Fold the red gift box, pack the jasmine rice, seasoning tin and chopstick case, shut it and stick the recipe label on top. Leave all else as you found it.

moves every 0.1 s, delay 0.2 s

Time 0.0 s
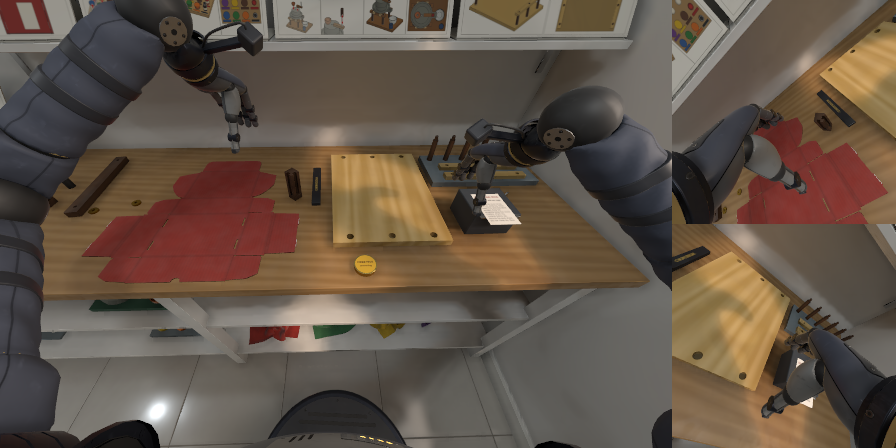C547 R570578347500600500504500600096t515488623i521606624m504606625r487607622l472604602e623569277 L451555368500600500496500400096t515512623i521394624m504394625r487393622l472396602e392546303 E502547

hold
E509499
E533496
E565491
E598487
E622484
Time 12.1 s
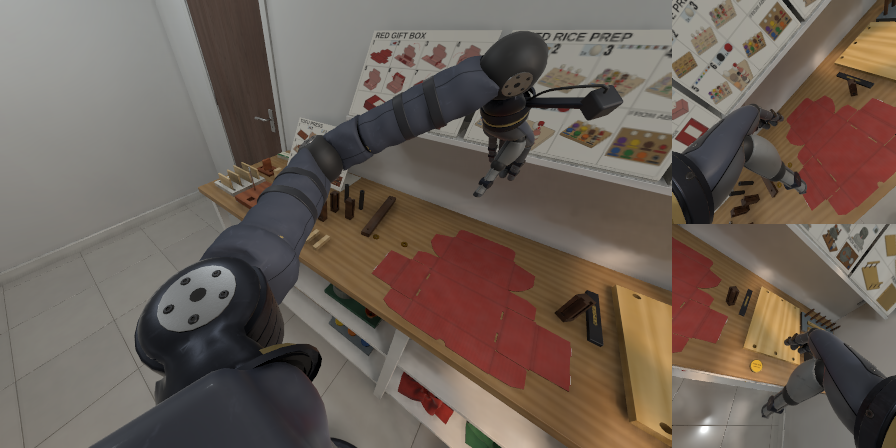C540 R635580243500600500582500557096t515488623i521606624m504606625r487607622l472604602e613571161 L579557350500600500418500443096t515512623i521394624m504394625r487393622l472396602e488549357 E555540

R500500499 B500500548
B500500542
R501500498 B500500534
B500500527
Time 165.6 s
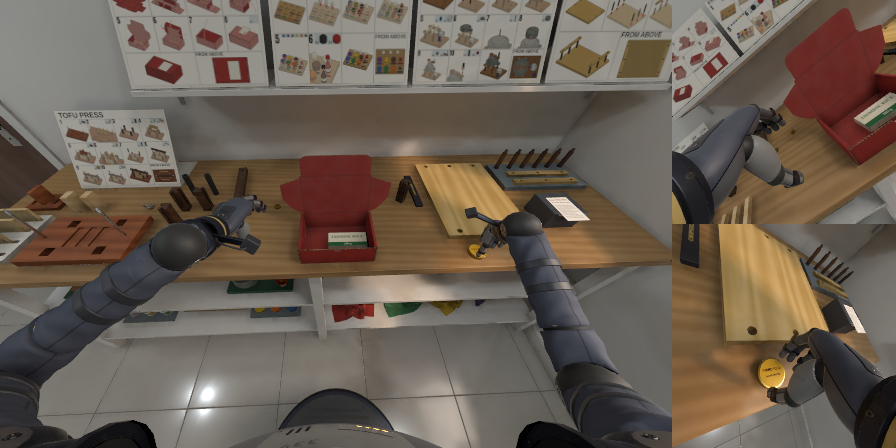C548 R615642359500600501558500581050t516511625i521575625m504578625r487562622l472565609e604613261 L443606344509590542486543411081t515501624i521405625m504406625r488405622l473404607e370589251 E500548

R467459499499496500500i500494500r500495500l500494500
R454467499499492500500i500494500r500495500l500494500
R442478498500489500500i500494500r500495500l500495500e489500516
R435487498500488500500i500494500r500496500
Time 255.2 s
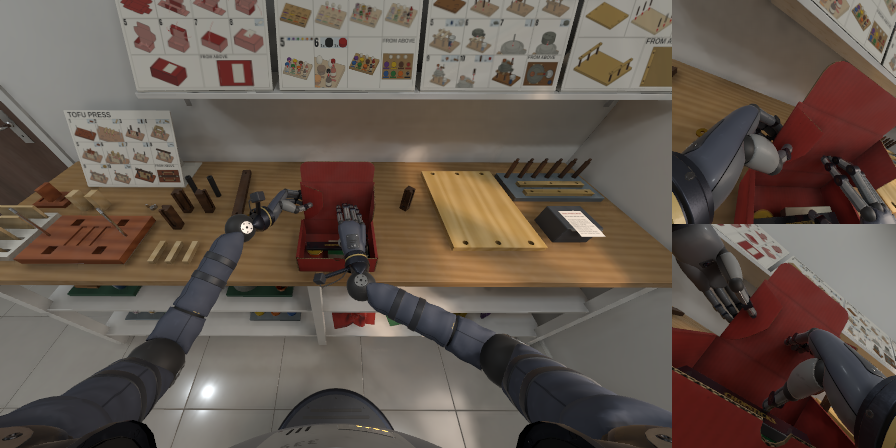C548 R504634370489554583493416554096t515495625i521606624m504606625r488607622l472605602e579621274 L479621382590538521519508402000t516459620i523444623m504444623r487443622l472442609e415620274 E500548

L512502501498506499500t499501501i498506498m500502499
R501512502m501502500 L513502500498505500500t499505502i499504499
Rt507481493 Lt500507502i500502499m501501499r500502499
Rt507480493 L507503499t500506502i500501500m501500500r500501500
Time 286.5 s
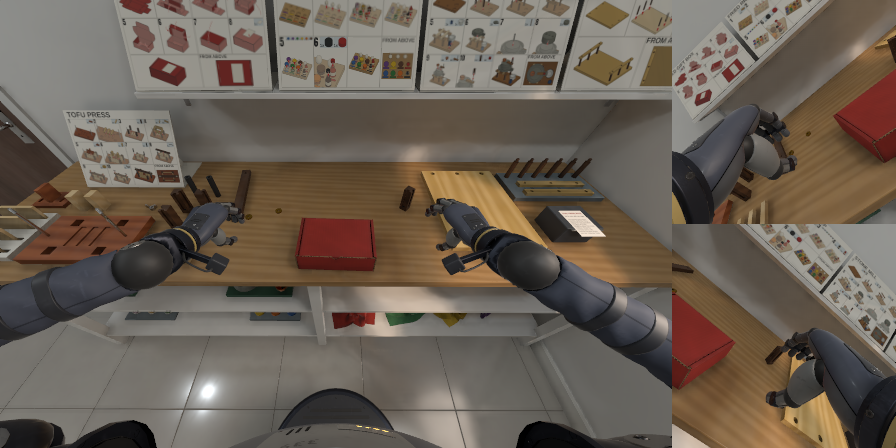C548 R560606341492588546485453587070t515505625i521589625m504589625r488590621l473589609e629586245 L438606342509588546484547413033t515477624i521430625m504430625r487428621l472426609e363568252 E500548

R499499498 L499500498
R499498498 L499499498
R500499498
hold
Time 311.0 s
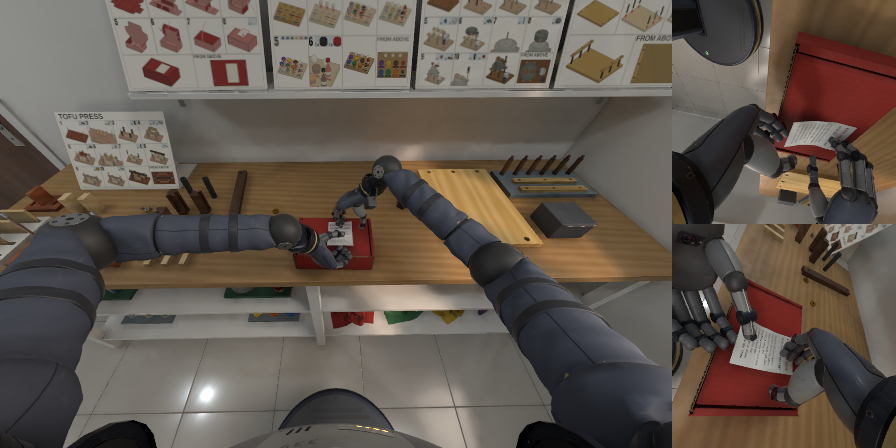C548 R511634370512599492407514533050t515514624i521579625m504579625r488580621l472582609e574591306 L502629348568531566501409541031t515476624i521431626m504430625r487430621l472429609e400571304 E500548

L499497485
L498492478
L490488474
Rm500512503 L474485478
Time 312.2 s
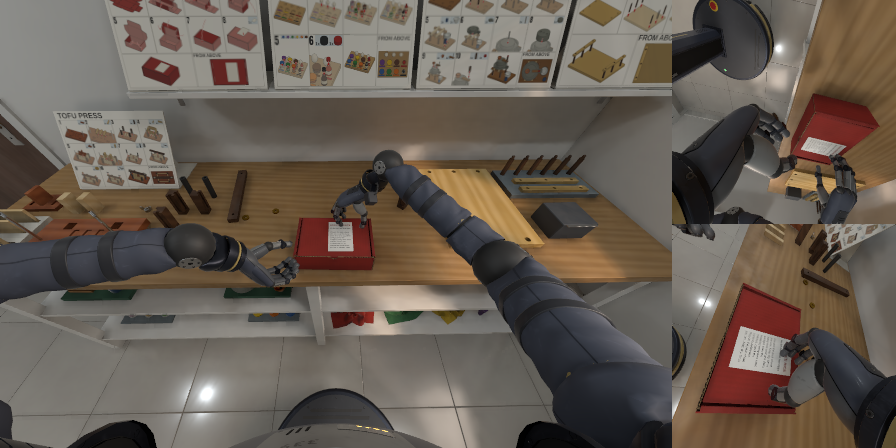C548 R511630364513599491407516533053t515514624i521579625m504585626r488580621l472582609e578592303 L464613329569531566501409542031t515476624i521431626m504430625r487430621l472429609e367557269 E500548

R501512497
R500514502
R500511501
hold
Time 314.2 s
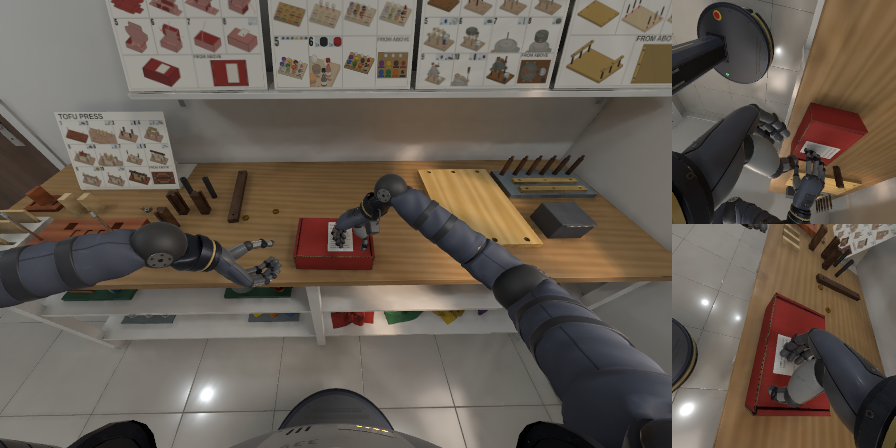C548 R511632351513599491407515533050t515514624i521579625m504579625r488580621l472582609e585597298 L460612328569531566501409542031t515476624i521431626m504430625r487430621l472429609e365556264 E500548

R540471489
R549473487
R552476486
R552476486
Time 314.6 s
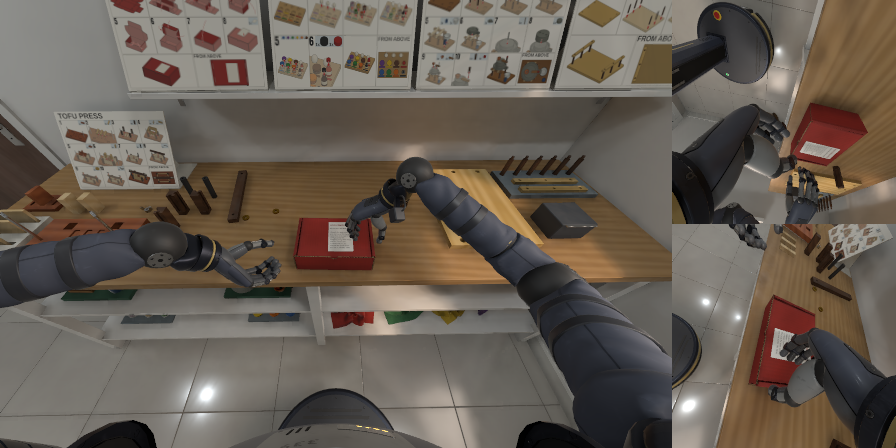C548 R526620347513599491407515533050t515514624i521579625m504580626r488580621l472582609e597592294 L460612328569531566501409541031t515476624i521431626m504430625r487430621l472429609e365556264 E500548

R551476486
R551476486
R540482488
R519492494
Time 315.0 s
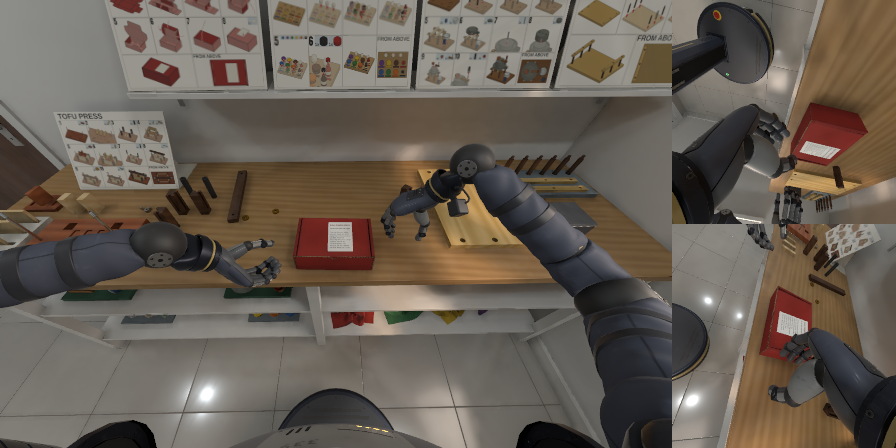C548 R548609340513599491407515533050t515514624i521579625m504580626r488580621l472582609e613586283 L460612328569531566501409542031t515476624i521431626m504430625r487430621l472429609e365556264 E500548

hold
R499500501
hold
hold
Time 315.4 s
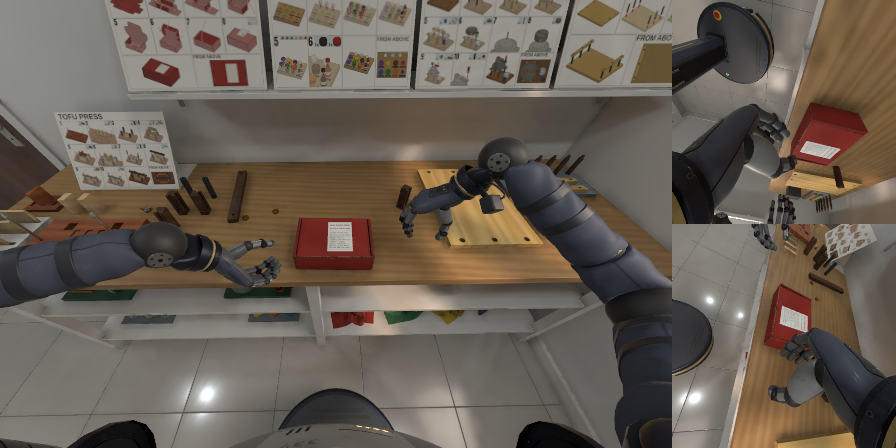C548 R553607339513599491407516533050t515514624i521579625m504580626r488580621l472582609e616584281 L460612328569531566501409542031t515476624i521431626m504430625r487430621l472429609e365556264 E500548

hold
R501500500 L501500499
R501500500
hold
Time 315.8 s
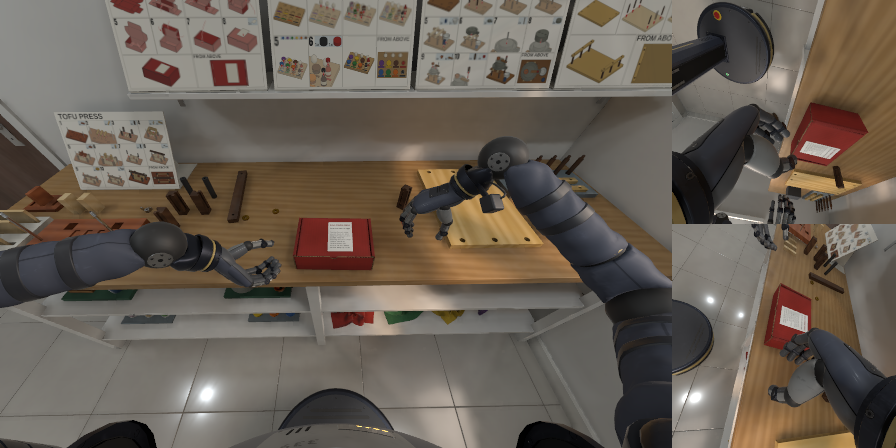C548 R553607339513599491407516533050t515514624i521579625m504580626r488580621l472582609e616584281 L460612328568531566501409541031t515476624i521431626m504430625r487430621l472429609e365556264 E500548

hold
hold
hold
hold
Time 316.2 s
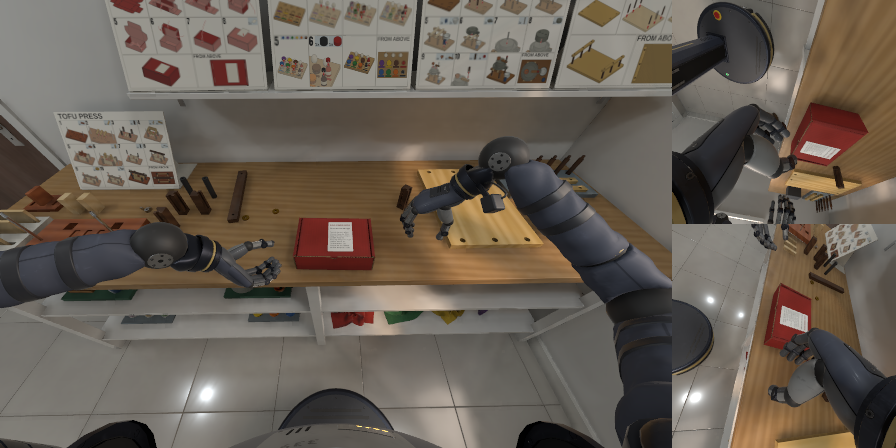C548 R553607339513599491407516533050t515514624i521579625m504580626r488580621l472582609e616584281 L460612328569531566501409542031t515476624i521431626m504430625r487430621l472429609e365556264 E500548

hold
hold
hold
hold
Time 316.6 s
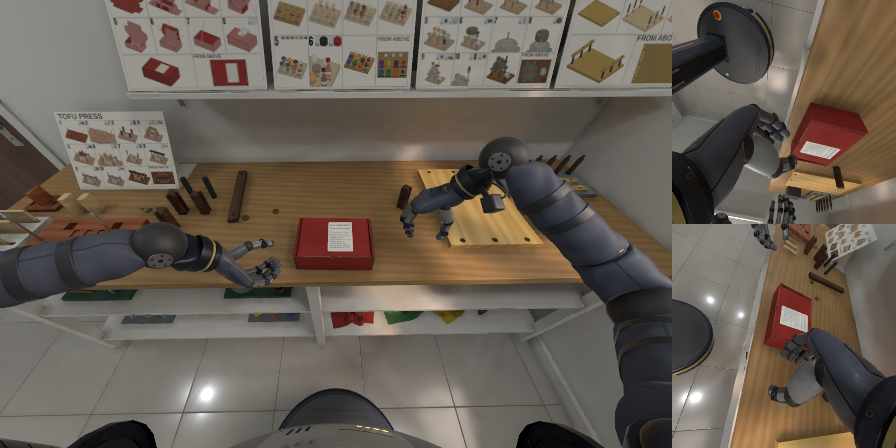C548 R553607339513599491407516533050t515514624i521579625m504580626r488580621l472582609e616584281 L460612328569531566501409542031t515476624i521431626m504430625r487430621l472429609e365556264 E500548

hold
hold
hold
hold
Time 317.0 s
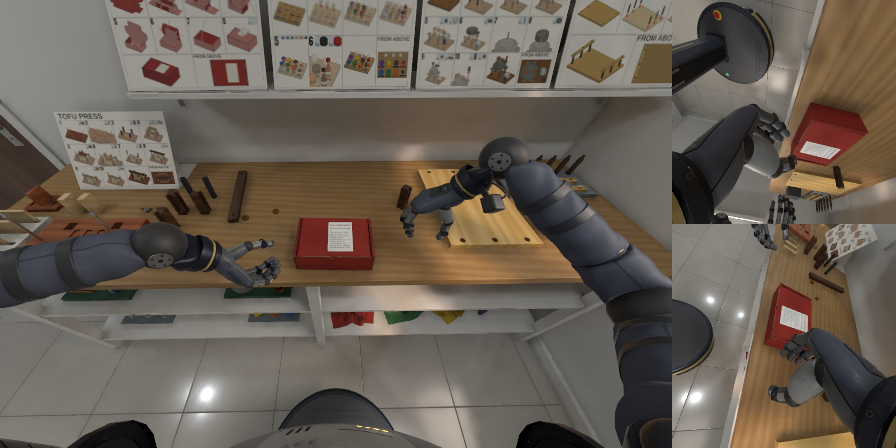C548 R553607339513599491407516533050t515514624i521579625m504580626r488580621l472582609e616584281 L460612328569531566501409542031t515476624i521431626m504430625r487430621l472429609e365556264 E500548

done
